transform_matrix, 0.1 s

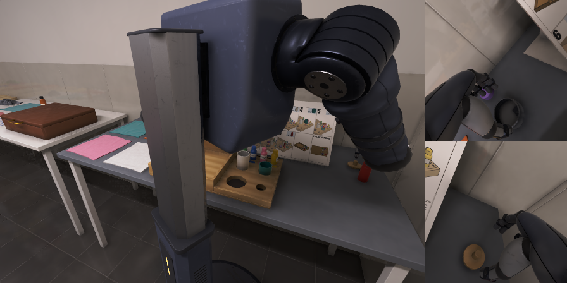R 729 -126 94, 17 2 -98, 98 11 17, 77, tips 15 1 124, 24 92 126, 6 92 126, -10 41 65, -21 39 59. L 414 496 121, 0 -1 -100, -99 -17 0, 72, tips 15 -3 124, 21 -90 125, 4 -91 126, -13 -91 122, -27 -91 109. Base. Camera -282 -368 534, 54 72 -43, 80 -61 -2
right matrix: -0.115 0.978 0.172 0.729 0.993 0.114 0.020 -0.126 0.000 0.173 -0.985 0.094; gripper: 0.077; thumb: 0.015 0.001 0.124; index: 0.024 0.092 0.126; middle: 0.006 0.092 0.126; ring: -0.010 0.041 0.065; little: -0.021 0.039 0.059
left matrix: 0.171 -0.985 0.003 0.414 -0.985 -0.171 -0.009 0.496 0.009 -0.001 -1.000 0.121; gripper: 0.072; thumb: 0.015 -0.003 0.124; index: 0.021 -0.090 0.125; middle: 0.004 -0.091 0.126; ring: -0.013 -0.091 0.122; little: -0.027 -0.091 0.109
base: 0.000 0.000 0.000

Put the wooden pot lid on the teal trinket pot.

right matrix: -0.116 0.978 0.171 0.729 0.993 0.114 0.020 -0.126 0.000 0.172 -0.985 0.094; gripper: 0.076; thumb: 0.015 0.000 0.124; index: 0.024 0.093 0.125; middle: 0.006 0.093 0.126
left matrix: 0.218 -0.976 0.007 0.419 -0.976 -0.218 0.000 0.514 0.001 -0.007 -1.000 0.111; little: -0.027 -0.093 0.109
